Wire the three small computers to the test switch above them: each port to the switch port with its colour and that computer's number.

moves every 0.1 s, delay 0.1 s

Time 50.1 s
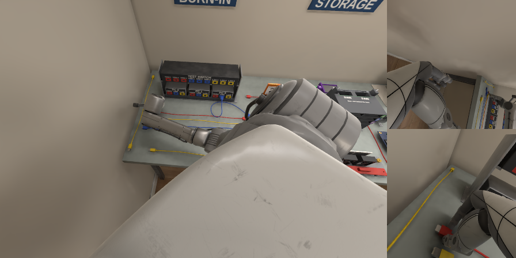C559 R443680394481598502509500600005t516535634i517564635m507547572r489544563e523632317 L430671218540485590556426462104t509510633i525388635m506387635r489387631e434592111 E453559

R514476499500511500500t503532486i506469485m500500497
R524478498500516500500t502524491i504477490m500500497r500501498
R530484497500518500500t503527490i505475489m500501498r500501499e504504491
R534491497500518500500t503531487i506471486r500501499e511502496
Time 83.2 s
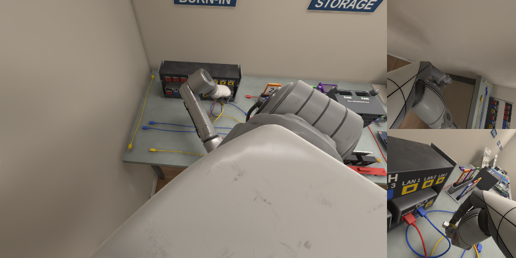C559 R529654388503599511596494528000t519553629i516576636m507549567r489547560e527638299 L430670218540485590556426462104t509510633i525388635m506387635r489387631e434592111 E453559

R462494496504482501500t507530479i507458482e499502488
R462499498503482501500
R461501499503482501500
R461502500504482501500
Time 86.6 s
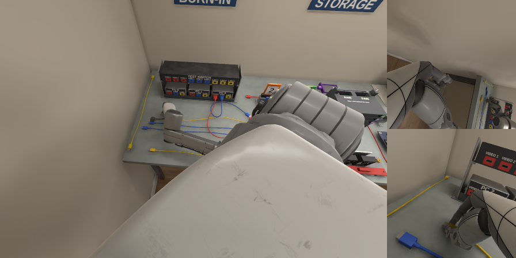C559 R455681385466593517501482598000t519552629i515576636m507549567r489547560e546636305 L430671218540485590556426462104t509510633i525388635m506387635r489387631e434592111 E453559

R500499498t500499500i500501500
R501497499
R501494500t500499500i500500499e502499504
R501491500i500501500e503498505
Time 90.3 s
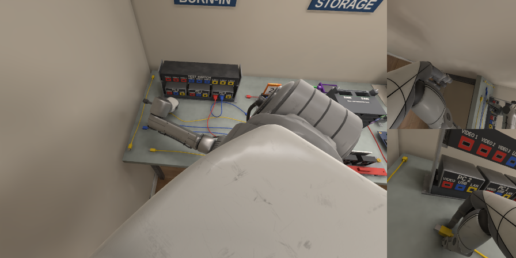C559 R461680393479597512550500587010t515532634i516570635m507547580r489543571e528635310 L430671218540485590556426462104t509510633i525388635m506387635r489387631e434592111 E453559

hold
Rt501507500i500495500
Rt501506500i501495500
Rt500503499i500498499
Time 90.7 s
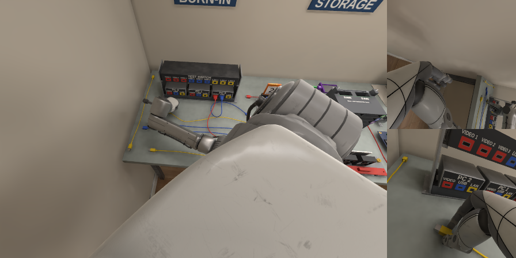C559 R461680393479597512550500587004t516536635i517565636m507547580r489543571e528635310 L430671218540484590556426462104t509510633i525388635m506387635r489387631e434592111 E453559

Rt502518493i503483493m500500498r500500499
Rt504534484i506469484m500500496r500500497
Rt506544476i509461476
Rt506542477m500500497r500500497
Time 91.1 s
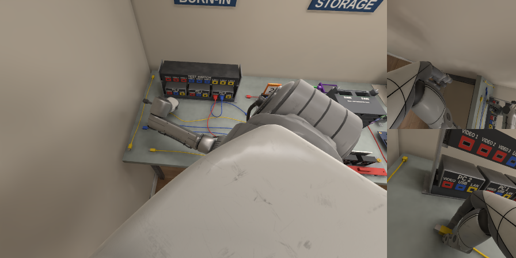C559 R461680393479597512550500587001t517538634i517563635m507547577r489544569e528635309 L430670218540485590556426462104t509510633i525388635m506387635r489387631e434592111 E453559

Rt505541478m500500497r500500497
Rt505541478m500500497r500500497
Rt504535483i507466482m500500497r500500497
R501498500t503528488i505473487m500500497r500501497
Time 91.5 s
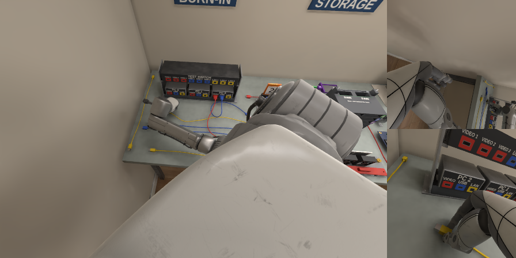C559 R461680393479597512550500587000t517539634i517563635m507547574r489544565e528635309 L430670218540485590556426462104t509510633i525388635m506387635r489387631e434592111 E453559

R502490500500502500500t502521492i504479492m500500497r500501497
R504480500501505501500t502519493i503481493m500500497r500501497e502498507
R510477499501510500500t502519493m500500497e505497510
R518479499500515500500t502521492i502477490m500501497r500501498e500498505
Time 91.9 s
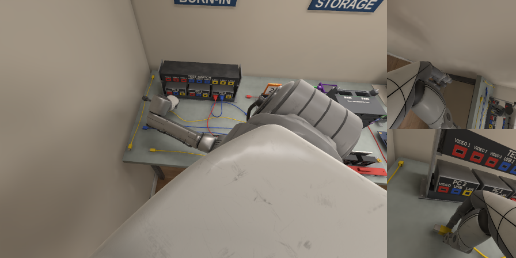C559 R463675393480597514555500584001t517539634i518564636m507548570r489545561e528635310 L430670218540485590556426462104t509510633i525388635m506387635r489387631e435592111 E453559

R524484499499518500500t502525490i504473488r500502499
R527490499500519500500t503530487i506470485
R529494498500518499500t504534484i507466482
R530495498500518499500t505537481i507463479
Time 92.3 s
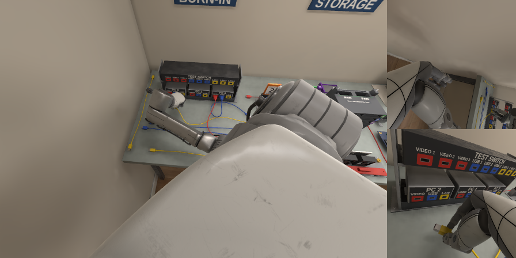C559 R473669393483597519575500567001t517539634i518563635m507549568r489547560e528635310 L430671218540485590556426462104t509510633i525388635m506387635r489387631e434592111 E453559

R530496499500519499500t505541478i508460476
R529497499500519500500t505541478
R529497499500518500500t505540478e499500500
R530497499500518499500t505540478
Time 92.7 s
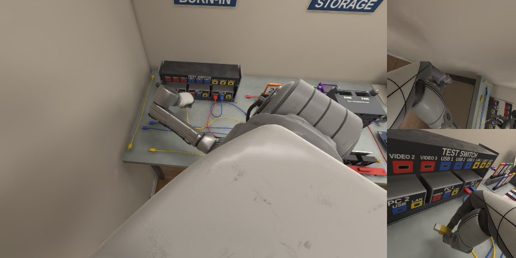C559 R486667392489597522590500543000t517539634i517563635m507549568r489547560e527636307 L430671218540485590556426462104t509510633i525388635m506387635r489387631e434592111 E453559

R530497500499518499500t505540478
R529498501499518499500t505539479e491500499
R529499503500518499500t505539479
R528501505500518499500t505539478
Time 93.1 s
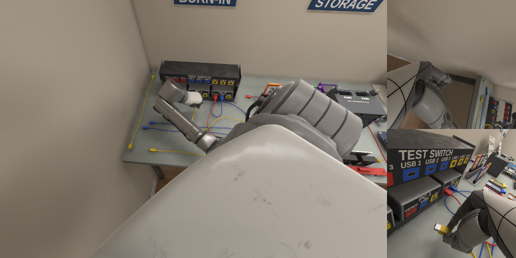C559 R499666393496597524598500518000t517540634i517564635m507549568r489547560e525636307 L430670218540485590556426462104t509510633i525388635m506387635r489387631e434592111 E453559

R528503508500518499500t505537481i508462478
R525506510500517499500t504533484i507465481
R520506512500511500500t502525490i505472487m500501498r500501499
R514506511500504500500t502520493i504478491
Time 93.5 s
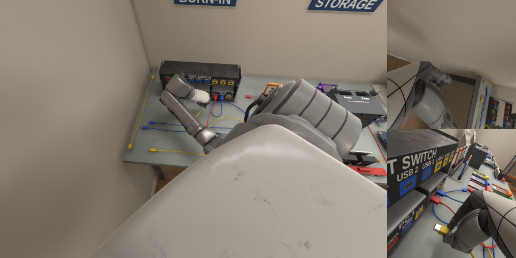C559 R510668397503597524600499492001t517539634i517563635m507549568r489547560e523635310 L430670218540485590556426462104t509510633i525388635m506387635r489387631e434592111 E453559

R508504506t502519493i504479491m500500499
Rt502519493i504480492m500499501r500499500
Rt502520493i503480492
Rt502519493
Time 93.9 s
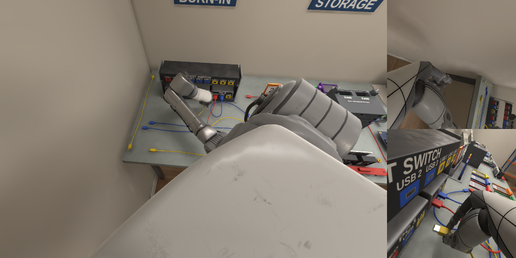C559 R513669399504597524599499490002t517538634i519563635m507549567r489547559e523634313 L430670218540485590556426462104t509510633i525388635m506387635r489387631e434592111 E453559

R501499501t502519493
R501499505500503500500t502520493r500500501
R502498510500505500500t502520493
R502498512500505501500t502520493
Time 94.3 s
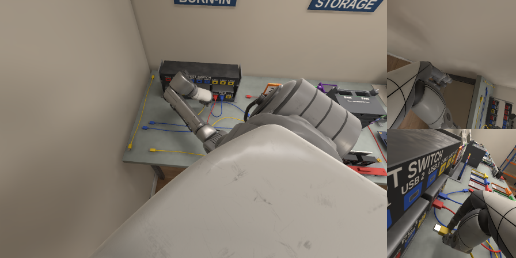C559 R513669401504597524599499487002t516538634i517563635m507548567r489547560e523633314 L430670218540485590556426462104t509510633i525388635m506387635r489387631e434592111 E453559

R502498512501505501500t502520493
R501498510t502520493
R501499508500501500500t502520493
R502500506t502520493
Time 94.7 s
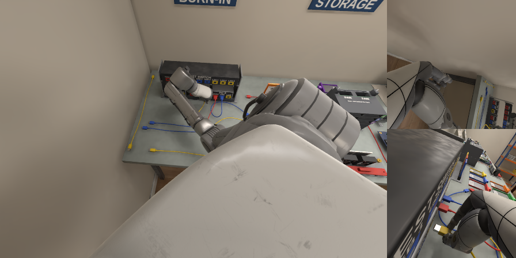C559 R513669405505597524598499482002t516538634i517563635m507548567r489547560e520631319 L430670218540485590556426462104t509510633i525388635m506387635r489387631e434592111 E453559

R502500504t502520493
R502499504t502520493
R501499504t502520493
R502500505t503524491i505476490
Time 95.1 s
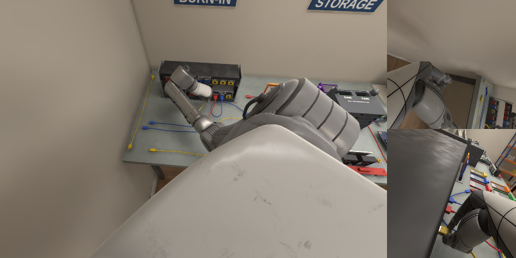C559 R514669407505597524598499482002t516538634i517563635m507548567r489547560e520630321 L430670218540485590556426462104t509510633i525388635m506387635r489387631e434592111 E453559

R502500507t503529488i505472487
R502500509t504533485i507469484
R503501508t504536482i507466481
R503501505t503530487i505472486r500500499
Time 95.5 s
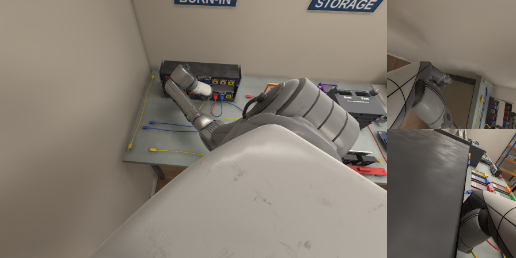C559 R514669410505597524598499482001t516538634i517562635m507548567r489547560e519629323 L430670218540485590556426462104t509510633i525388635m506387635r489387631e434592111 E453559

R503500504t503528488i505473487
R502500505t504532485i506469484
R502501507t504536482i506466481
Rt505540479i507463478r500500501
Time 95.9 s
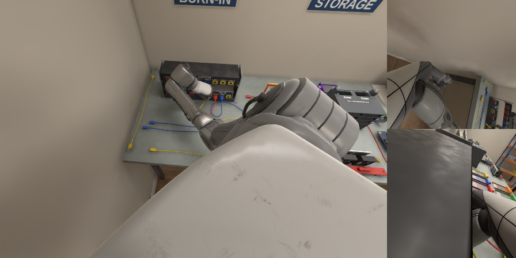C559 R514669411505597524598499482001t516538634i517562635m507548567r489547559e519628325 L430670219540484590556426462104t509510633i525388635m506387635r489387631e434592112 E453559

Rt506542478i509461477
Rt506541478
Rt506541478
Rt504532485i506469484
R502501502t501511496i502489496
R502501499t500499500i500501500
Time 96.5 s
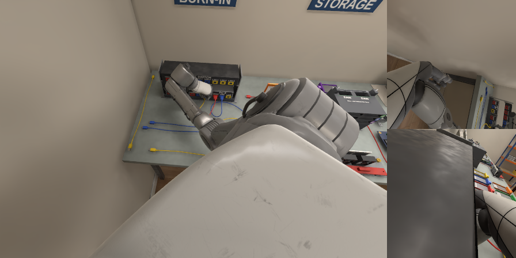C559 R514669412505597524598499482001t517538634i517562635m507548567r489547560e519628325 L430670219540484590556426462104t509510633i525388635m506387635r489387631e435592112 E453559

hold
R501500499i500501500
R501498498t500501500i500501500e495500497
R501496497t500498500i500502500e493500496
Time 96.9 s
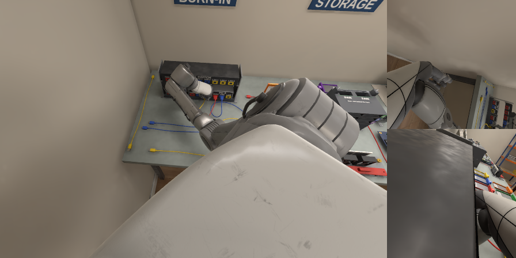C559 R514669411505597524598499482005t516536634i517565635m507548567r489547560e519629323 L430670218540485590556426462104t509510633i525388635m506387635r489387631e434592111 E453559

R501493496t500498499i499503499e496501496
R501489495
R500487493t500498500i500501500m500499503r500499503
R499486491t500497500i500503501m500499504r500499506
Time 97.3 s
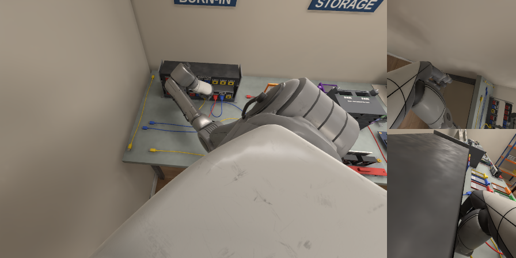C559 R514666409505597524598499482008t516534634i517567634m507548567r489547560e517629322 L430670218540485590556426462104t509510633i525388635m506387635r489387631e434592111 E453559

R491487487500497500500m500499509r500499506
R482489483500492500500t500498500m499501506r500499506
R477492483499487500500m499500503r500498505
R476495484499483500500m500500502
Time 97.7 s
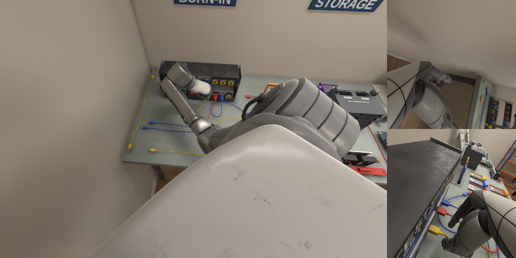C559 R510661404504597525599500487012t515531634i517570635m507547575r489545567e517631317 L430670218540485590556426462104t509510633i525388635m506387635r489387631e434592111 E453559

R477497486499482500500m500500502r500499502
R477499487499482500500m500500502e508506488
R476501487499481500500m500500502
R475501488500481501500m500500502
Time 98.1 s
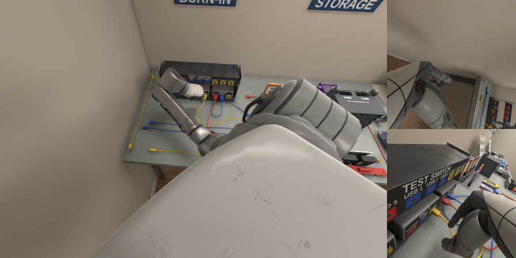C559 R499659397498597523599499514012t515530634i517570635m507547577r489543571e519634311 L430670218540485590556426462104t509510633i525388635m506387635r489387631e434592111 E453559

R475502489499482501500m500500502
R475502489499481500500m500500502
R476503489500481500500
R476503489499482501500
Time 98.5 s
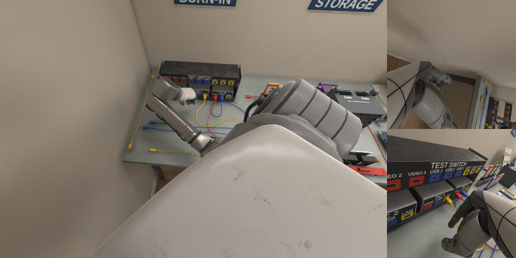C559 R487660392492598521591499542012t515530634i517570635m507547579r489543571e521636306 L430670218540485590556426462104t509510633i525388635m506387635r489387631e434592111 E453559

R476502489499482501500e508502496
R476503489500481500500
R476503489500481500500
R475502489499481501500
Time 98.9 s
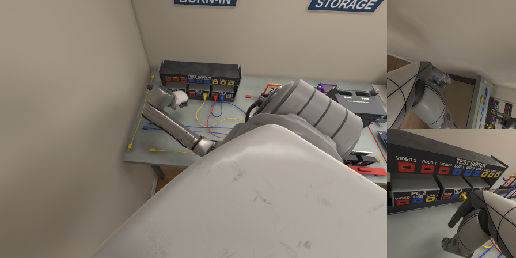C559 R475662387487598517575499566012t515530634i517570635m507547580r489543571e524637304 L430670218540485590556426462104t509510633i525388635m506387635r489387631e434592111 E453559

R475502489499481501500e508499503
R475502489499482500500e515497514
R476503489499482500500e517496519
R476503489499481500500e512497514
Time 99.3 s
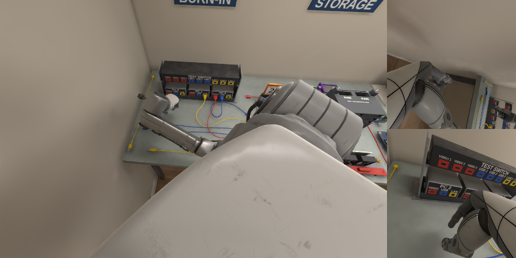C559 R463663382483598511554499584012t515530634i517570635m507547580r489543571e528636306 L430671218540484590556426462104t509510633i525388635m506387635r489387631e434592111 E453559

R476504490500481500500e506498508
R476506490500481500500e504498506
R478510490499481501500e505498506
R481514492499483501500e506498506
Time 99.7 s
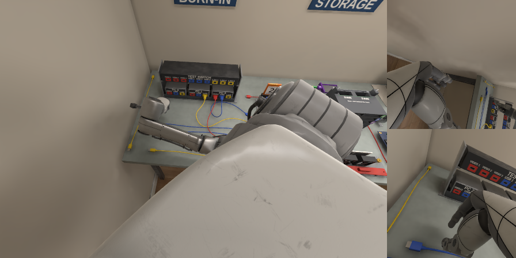C559 R452666377482598506527499596012t515530634i517570635m507547580r489543571e531635310 L430670218540485590556426462104t509510633i525388635m506387635r489387631e434592111 E453559

R488519495500488500500
R495520498500493500500
R500513500500497501500
hold
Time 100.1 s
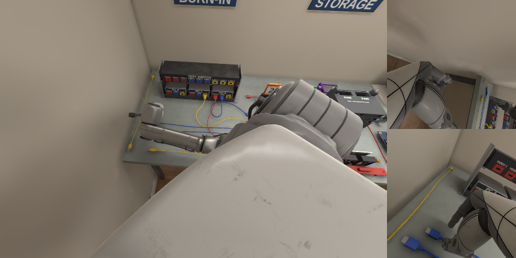C559 R445674374482598502508500600012t515530634i517570635m507547580r489543571e533635312 L430671218540485590556426462104t509510633i525388635m506387635r489387631e434592111 E453559

hold
hold
R494504501500501500500
R489510501500502500500
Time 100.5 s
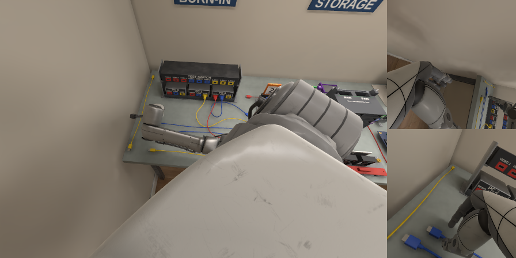C559 R445675374481598502507500600012t515530634i517570635m507547580r489543571e533635312 L430671218540485590556426462104t509510633i525388635m506387635r489387631e434592111 E453559

R491511501500502501500
R496510500
R500507500
R502504500500500500500
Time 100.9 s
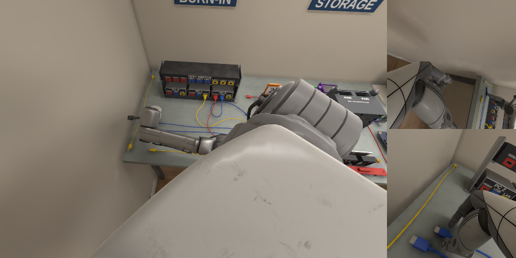C559 R442679375481598502510500600012t515530634i517570635m507547580r489543571e529635311 L430671218540485590556426462104t509510633i525388635m506387635r489387631e435592111 E453559

hold
Ri499499500
Rt501503500i500496500
hold
Ri500495500
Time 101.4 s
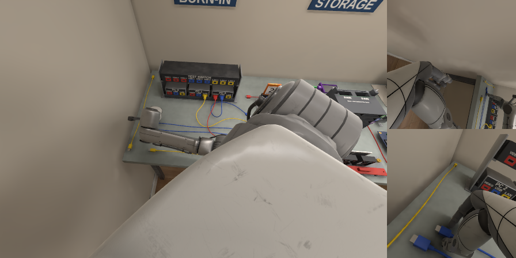C559 R441680375481598502510500600011t515531634i516570635m507547580r489543571e529635311 L430671218540485590556426462104t509510633i525388635m506387635r489387631e434592111 E453559

Rt500503501i500495500
Ri500494500
R501501499t501503501i501493500
Rt501507498i502491497
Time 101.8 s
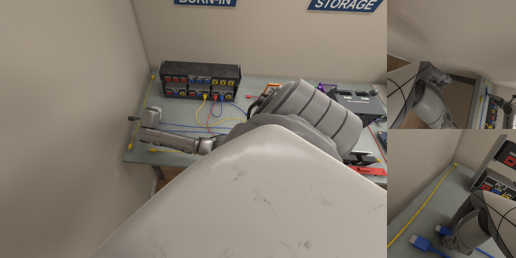C559 R441680375481598502510500600006t516534635i517565636m507547580r489543571e529635311 L430671218540485590556426462104t509510633i525388635m506387635r489387631e434592111 E453559

Rt503524491i505475489m500500497r500500498
Rt505538481i508463479r500500497
Rt506543477i509460476m500500496r500500497
Rt506543477i509460476m500500497r500500497
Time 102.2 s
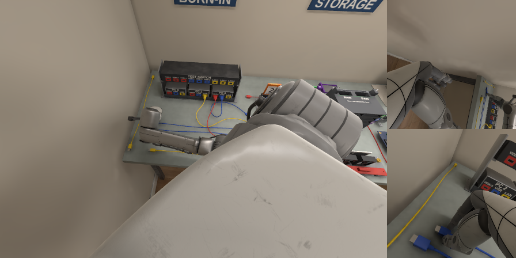C559 R441680375481598502510500600003t516536634i517562635m507547578r489543569e529635311 L430671218540485590556426462104t509510633i525388635m506387635r489387631e434592111 E453559

Rt506542478m500500497r500500497
Rt505542478i509459475m500500497r500500497
Rt505542478m500500497r500501497
R501499500t505542478m500500497r500501497
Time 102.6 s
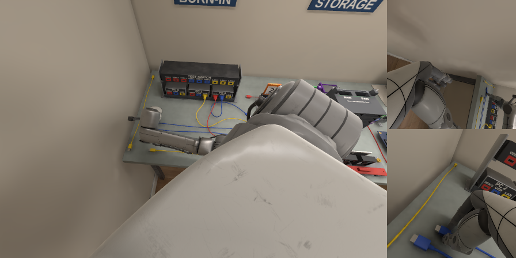C559 R441680375481598502510500600002t516537634i517563635m507547574r489543565e529635311 L430671218540484590556426462104t509510633i525388635m506387635r489387631e434592111 E453559

R502490500500502500500t506542478m500500497r500501497
R504481501500505500500t505539480i508461478m500500497r500501497
R510478502500510500500t503532486i506468484m500500497e495500500
R516479504500515500500t503528488i505471486m500500497r500501498e494500498
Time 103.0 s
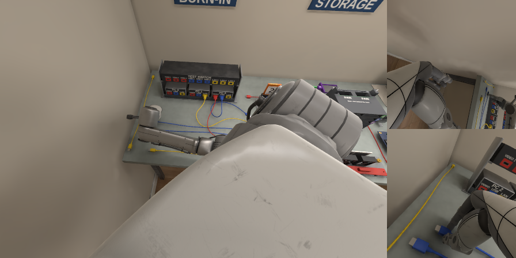C559 R442676375481598503513500599002t516537634i517563636m507548570r489545562e528635310 L430671218540485590556426462104t509510633i525388635m506387635r489387631e434592111 E453559

R521484505500518500500t504533485i506467483m500501498r500502499e496500499
R524490506500519500500t505536482i507463480e501498506
R525493507500519500500t505540479i507460476e502499505
R526495508500518499500t506542478i509459475
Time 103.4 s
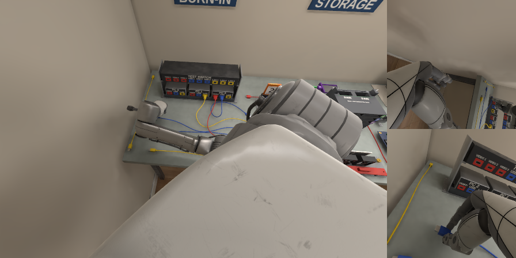C559 R450669377482598507538500593003t516537634i518563636m507548568r489547560e528635311 L430671218540484590556426462104t509510633i525388635m506387635r489387631e435592111 E453559

R526497508500518499500t506542478
R527497507500519499500t506541478i509458475
R526498506500519499500t505541478
R526498507501518499500t505541478
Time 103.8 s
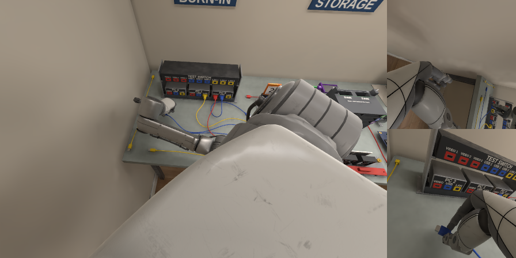C559 R461668381485598512562500578003t516537634i517563636m507549567r489547560e527635309 L430670218540485590556426462104t509510633i525388635m506387635r489387631e434592111 E453559

R526497508501518500500t505541478
R526497507500518500500t505541479e497499502
R526498507500518499500t505541479
R527498508500518499500t505541479
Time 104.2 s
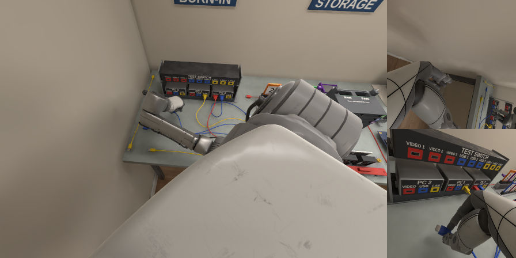C559 R473667384489598516581500558002t516537634i517563636m507549567r489547560e525636308 L430670218540485590556426462104t509510633i525388635m506387635r489387631e434592111 E453559

R526497508500518499500t504537481i508461478
R525497508500518499500t504533484i507465481
R525498508500519499500t505537481i508461478
R526499509500519500500t506541478i509458475e489497502
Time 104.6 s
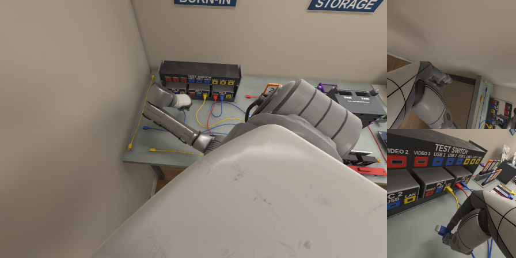C559 R484666388494598519594499534003t516537634i517563636m507549567r489547560e523635309 L430670218540485590556426462104t509510633i525388635m506387635r489387631e434592111 E453559

R525500510500518500500t505538481i508462478e484497500
R524501511501518499500t504534484i507465481e481497501
R523503512500518499500t505537481i508461478e481495505
R522505513500517499500t505541478i509458475e485494509
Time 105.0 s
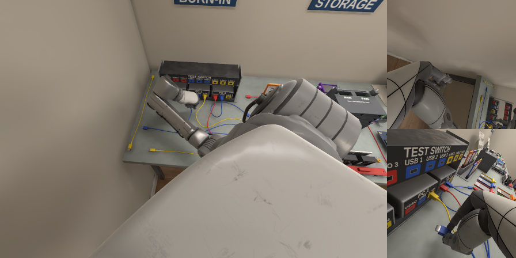C559 R495666392500598520600499506003t516537634i517563636m507549567r489547560e517634310 L430670218540485590556426462104t509510633i525388635m506387635r489387631e434592111 E453559

R519507512500511499500t505541478e494495510
R515506511t505541479
R509503506501501500500t505538481i508460477
Rt503531486i506467483m500501499r500500499
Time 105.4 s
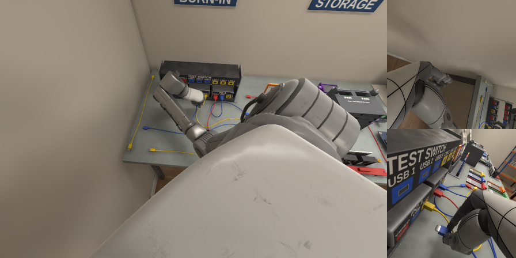C559 R503669397504598519599498489002t516537634i517563636m507549567r489547560e514632314 L430670218540485590556426462104t509510633i525388635m506387635r489387631e435592111 E453559

R501499500t502523491i504474489m500501498
Rt502519493i503479491m500500499
Rt502520493
Rt502520493m500500501r500500501
